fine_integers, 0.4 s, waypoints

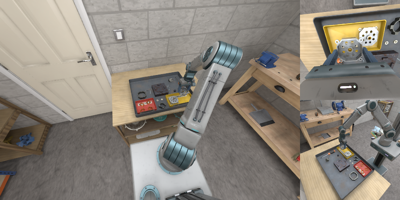R 527 -281 114, -1 1 -100, -4 100 1, 79. Base. Camera -4 134 756, 60 -13 -79, -21 -98 0
52677,-28051,11409,607,-31351,-169,7896,0,0,0

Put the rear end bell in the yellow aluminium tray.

50819,-30422,4501,616,-31352,-125,6917,-2,0,6
